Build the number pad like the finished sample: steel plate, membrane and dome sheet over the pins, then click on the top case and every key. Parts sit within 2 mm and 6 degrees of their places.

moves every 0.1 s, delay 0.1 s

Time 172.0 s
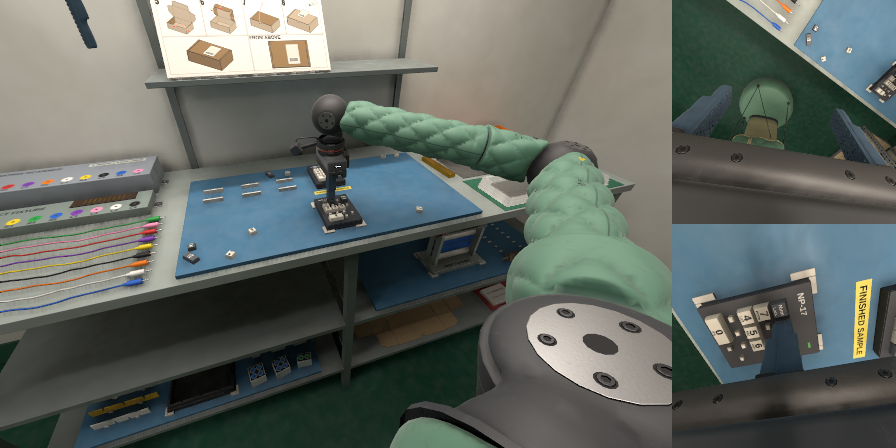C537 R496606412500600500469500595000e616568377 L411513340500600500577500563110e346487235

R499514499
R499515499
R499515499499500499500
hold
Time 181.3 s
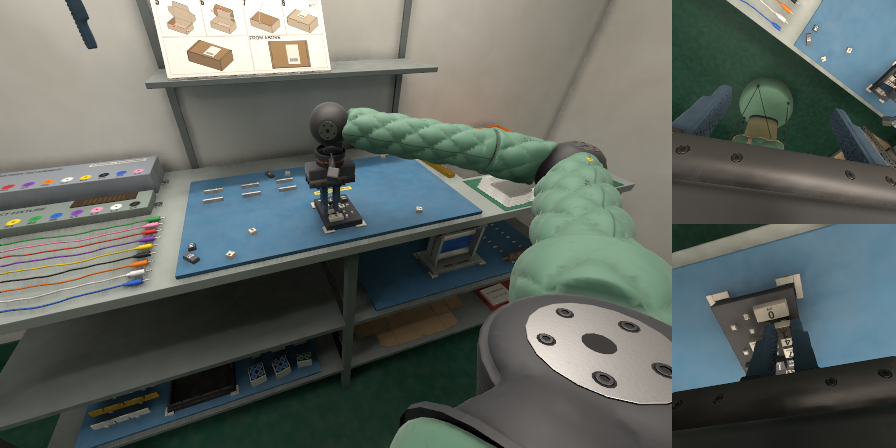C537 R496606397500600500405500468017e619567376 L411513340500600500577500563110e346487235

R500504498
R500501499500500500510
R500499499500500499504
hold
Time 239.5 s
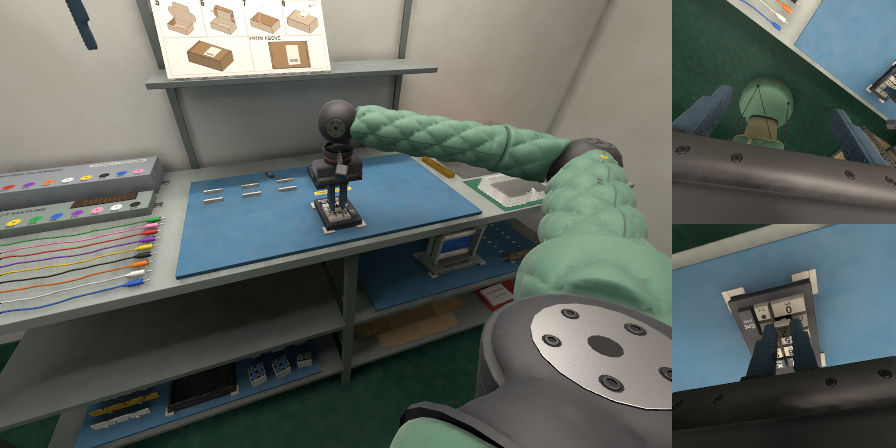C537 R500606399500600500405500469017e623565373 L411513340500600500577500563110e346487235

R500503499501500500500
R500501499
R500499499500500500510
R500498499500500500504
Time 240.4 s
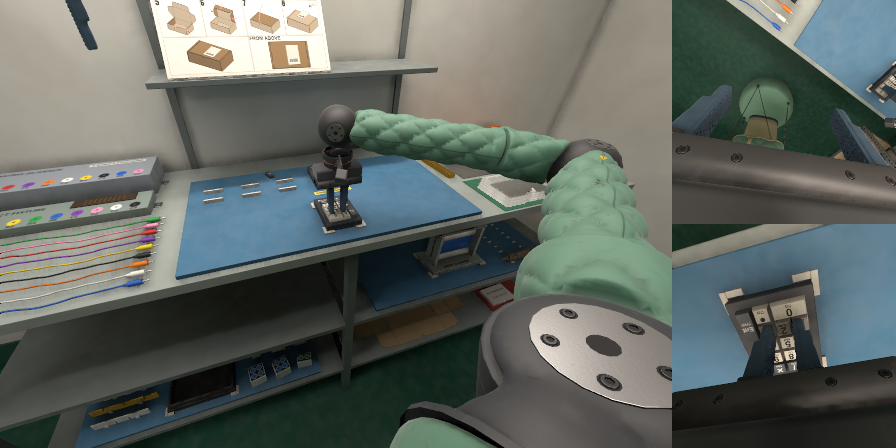C537 R500608399500600500405500469021e623565373 L411513340500600500577500563110e346487235

hold
R500496498
hold
R500499499
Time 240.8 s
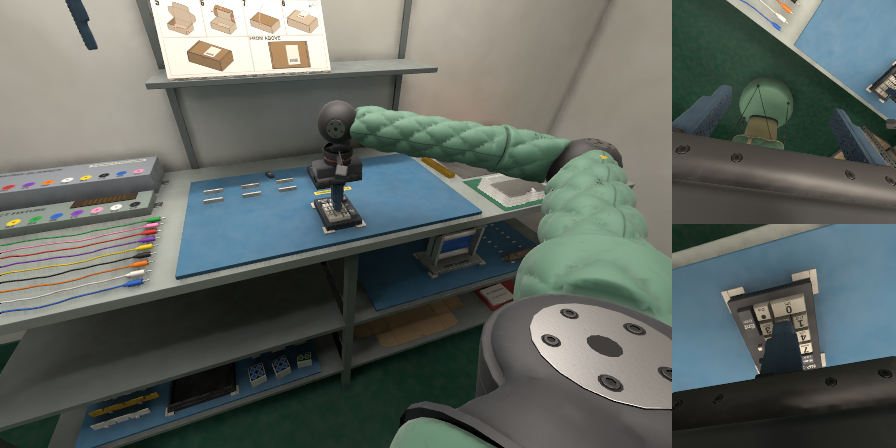C537 R500606399500600500405500469000e623565373 L411513340500600500577500563110e346487235

R500505499
R500510499
R500513498
R500514499
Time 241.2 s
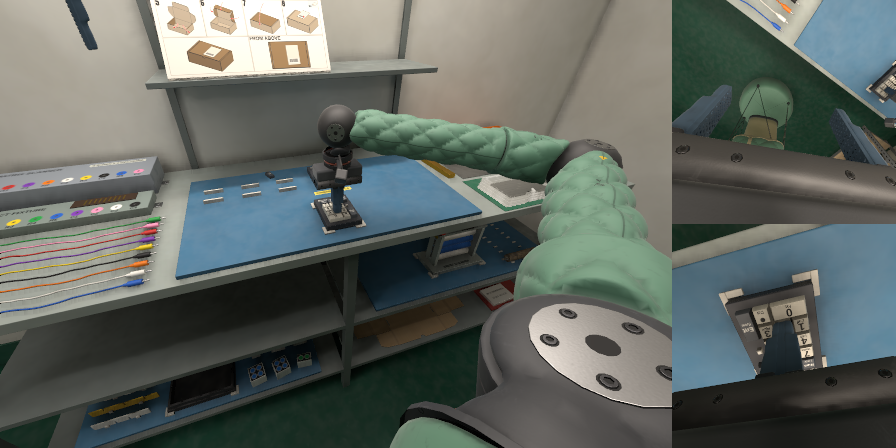C537 R500608399500600500405500469000e623565373 L411513340500600500577500563110e346487235

R500515499
hold
hold
R500500499
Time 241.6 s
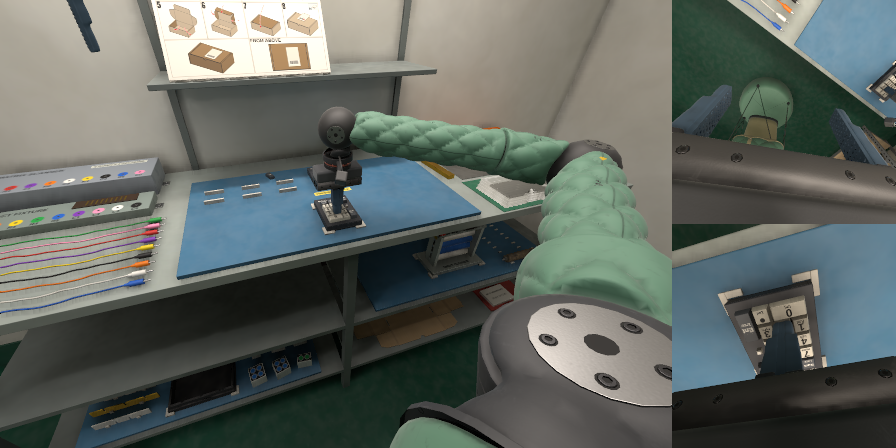C537 R500608400499600501405500469000e623566374 L411513341500600500577500563110e346488237

R499487500500502499534
R491484508500512500500
R482485517500524500500
R473490527500537500500e465503522
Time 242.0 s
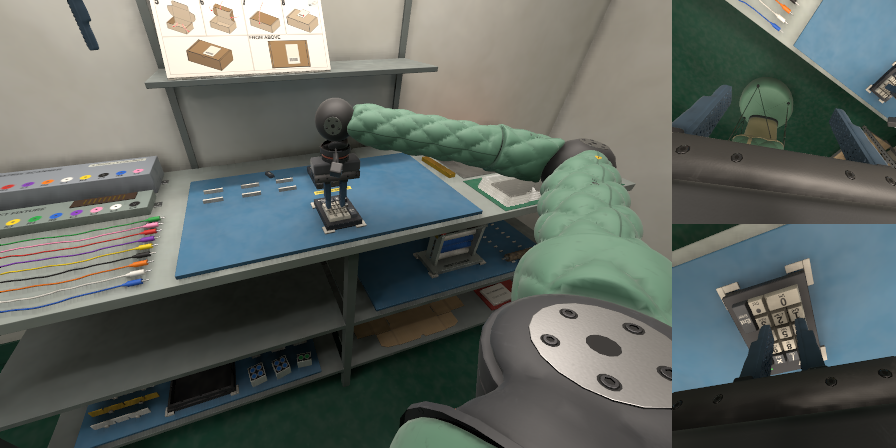C537 R498605401500600500402500479034e621565374 L411513340500600500577500563110e346487236

R467493535501546500500e460504524
R464495539501549500500e457505524
R463498540500551500500
R464504539500550500500
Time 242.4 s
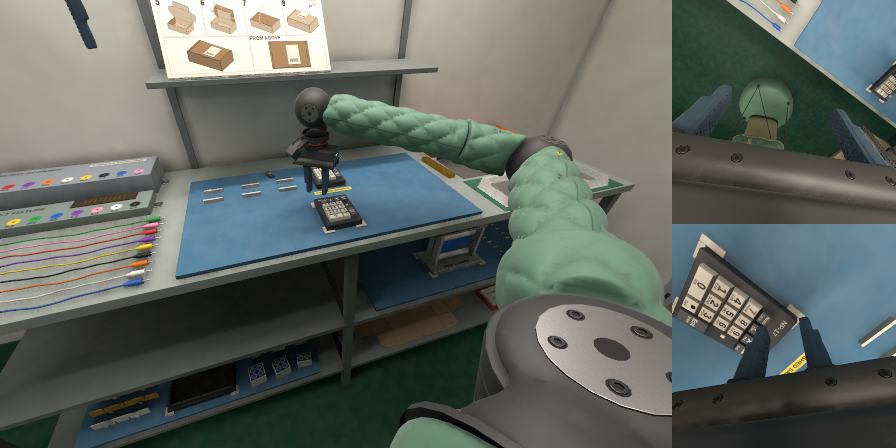C537 R485603416500600500409500541034e607567383 L411513340500600500577500563110e346487235

R464511540501551500500
R465514539501550500500
R464514539501551500500e452510516
R463509540501552500500e450506515
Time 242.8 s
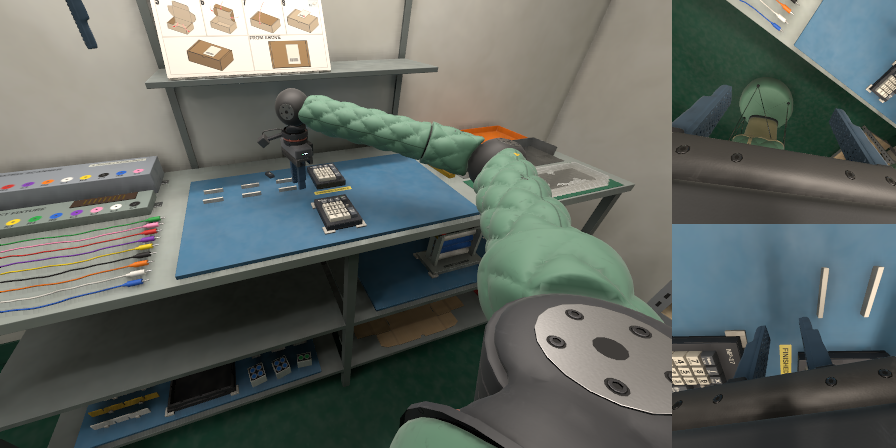C537 R472606431500600499450501587034e590571390 L412513340500600500577500563110e346487235

R463503541501552500500
R464499540501551500500
R465499538501549500500
R467499535501546500500
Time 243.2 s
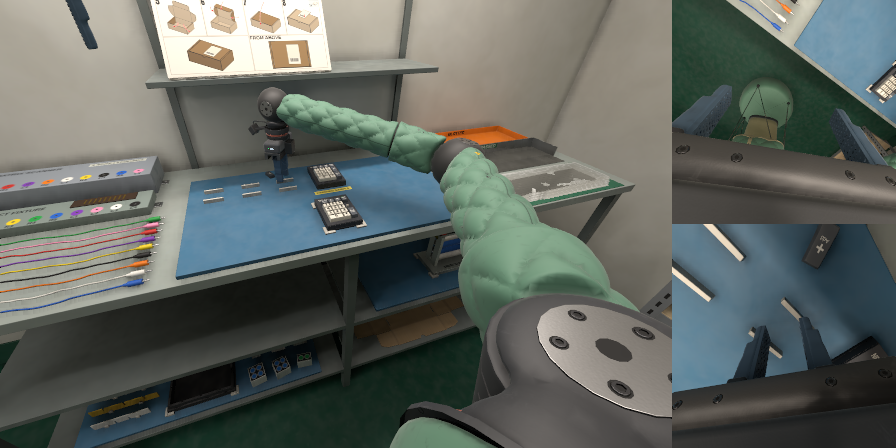C537 R457609447500600499521501598034e571572395 L412513340500600500577500563110e346487235

R471501532501541500500e452502505
R477502525501533500500
R485502517501522500500
R493501508501511500500
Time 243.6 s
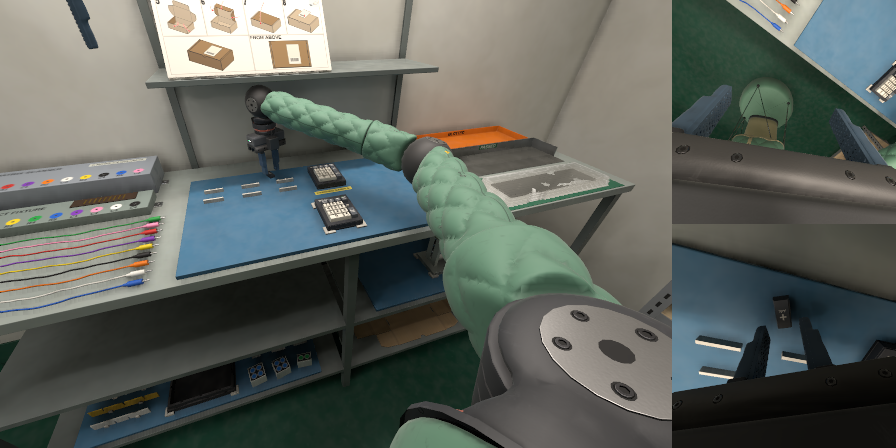C537 R446610461500600499571500570034e554573398 L412513339500600500577500563110e347487235

R498499502501504500500
hold
hold
R500505499500501501500
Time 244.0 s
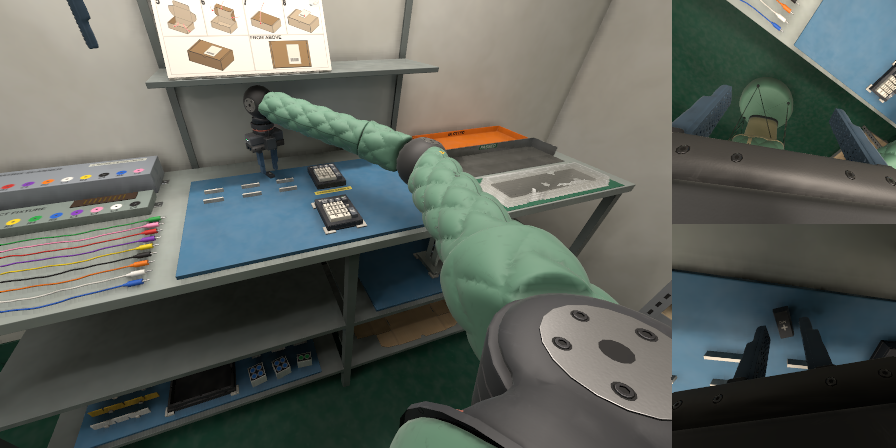C537 R444611463500600500578500563034e551573398 L412513339500600500577500563110e347487235

R500511499500502500500
R500510499
R500503498500500500478
R500500498
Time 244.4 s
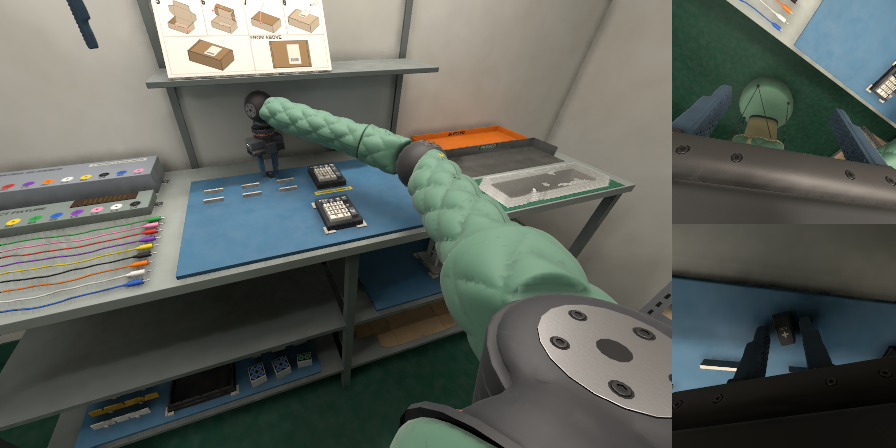C537 R444615463500600500579500561034e551575398 L412513339500600500577500563110e347487235

hold
hold
R500497499
R500492499
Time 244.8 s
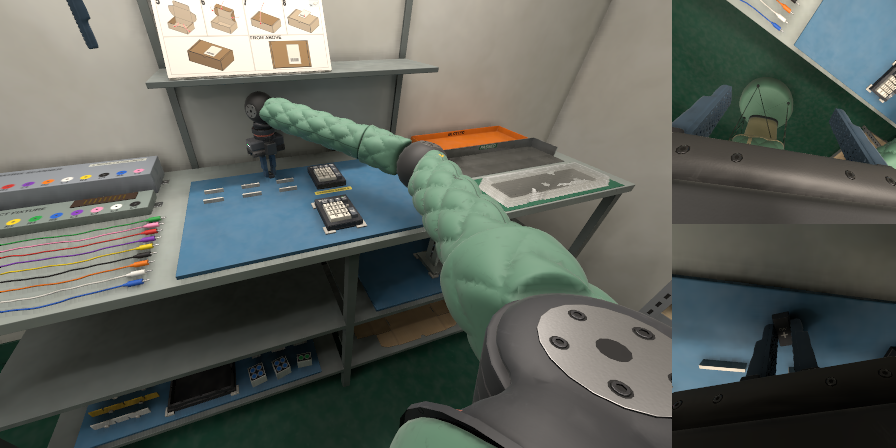C537 R444615463500600500579500562017e552575398 L412513339500600500577500563110e346487235

R502487497501498500495
R509485491501490500500
R518487484500479500500
R526491476499467500500e528499497
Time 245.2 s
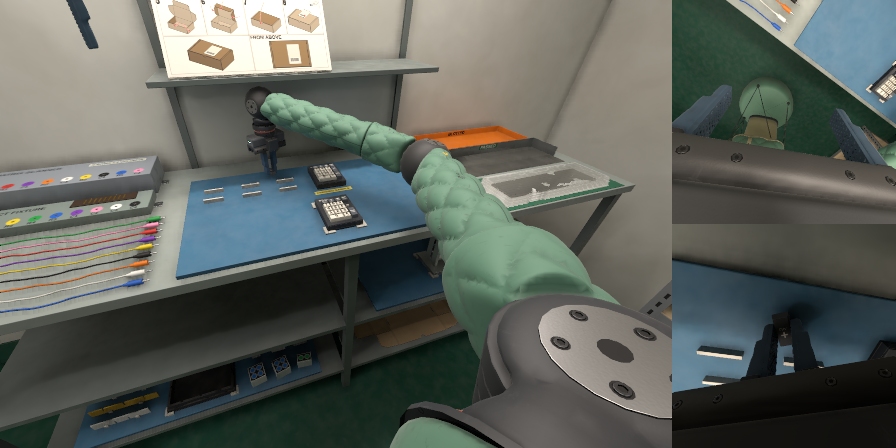C537 R446611461500600501573499568017e554574398 L412513339500600500577500563110e347487235

R533494471499459500500e536497496
R536495469500455500500
R535497468500455500500
R535498467500454500500
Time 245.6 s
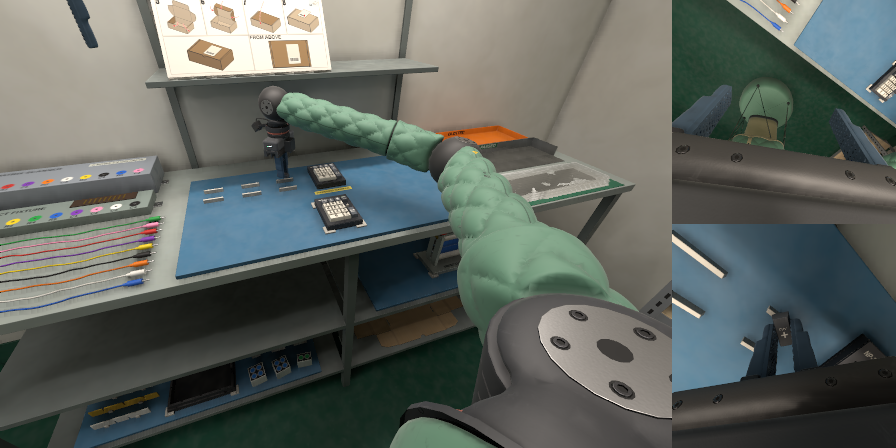C537 R459609450500600501524499597017e570572396 L412513339500600500577500563110e346487235

R535497468499455499500
R536486468499455499500e535493490
R536477468499455500500
R536479468500455500500
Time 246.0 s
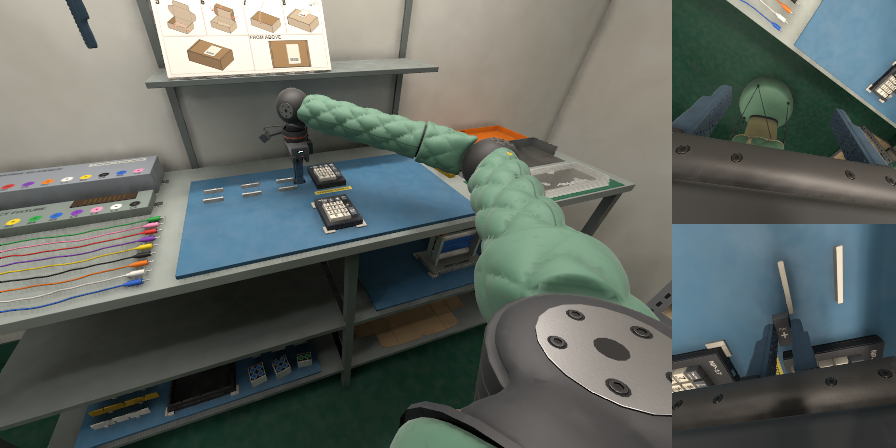C537 R471608439500600500469500595017e587571391 L412513340500600500577500563110e346487235

R535490468500455500500
R535497468500455499500
R536499469499455500500
R535500469499456500500e534493482
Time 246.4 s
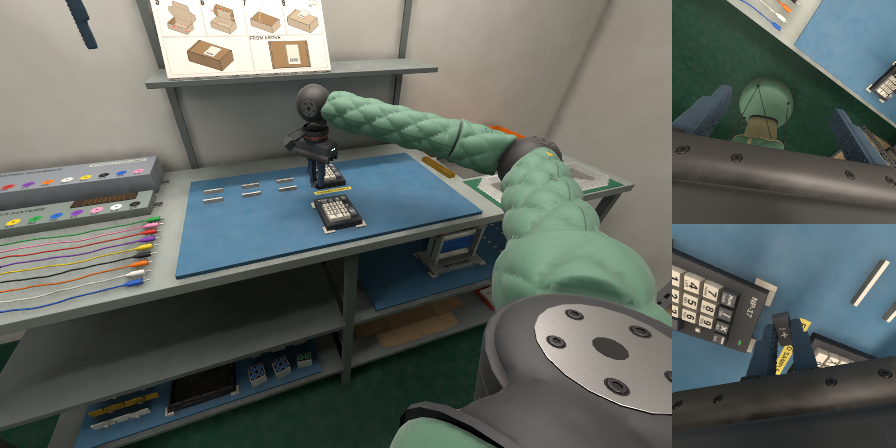C537 R488603425500600501414500551017e604568384 L412513340500600500577500563110e346487235

R536501468499455500500
R533501471500458500500
R530501474500463500500
R522501480500472499500
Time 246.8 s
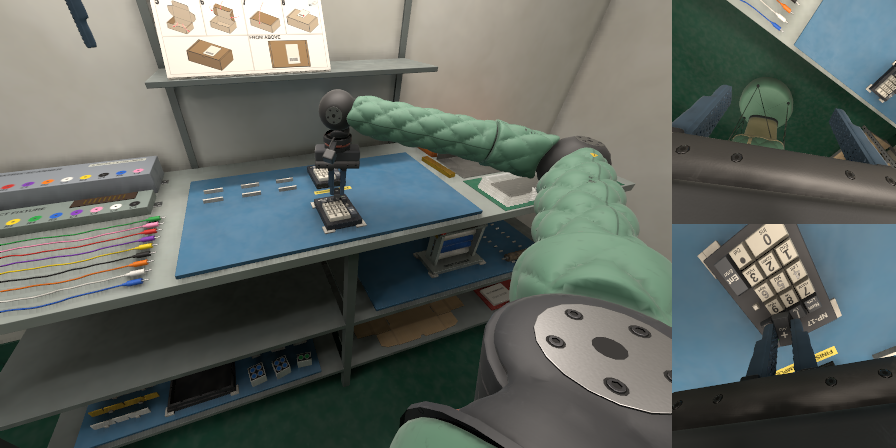C537 R502604413500600500400500492017e620565376 L411512340500600500577500563110e346487235

R515501486500481499500
R507500492500489500500
hold
hold
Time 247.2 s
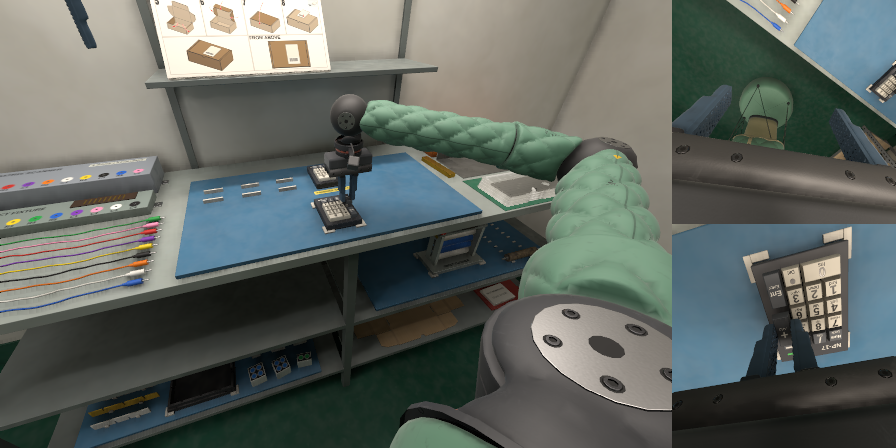C537 R507605408500600500405500468017e627563370 L411513340500600500577500563110e346487235

hold
R500502499
R500505499
R500505499
R499502499
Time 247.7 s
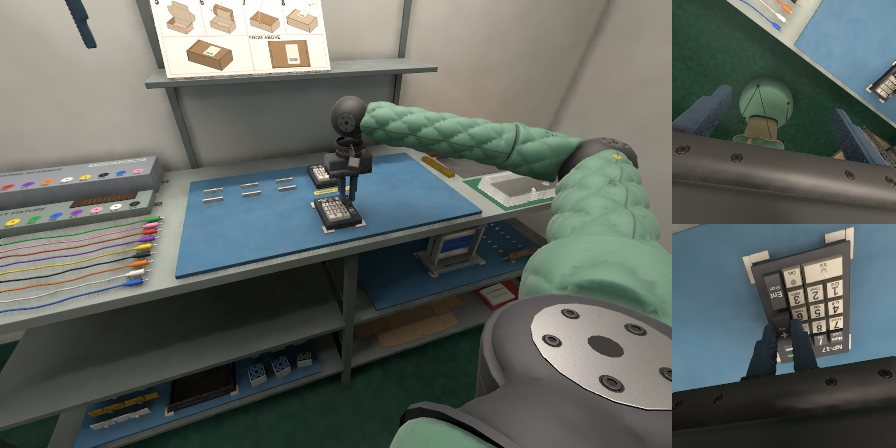C537 R507606408500600500405500469017e627564370 L411513340500600500577500563110e346487235

R499500499
R500500499500500500510
R500499499500500500504
hold
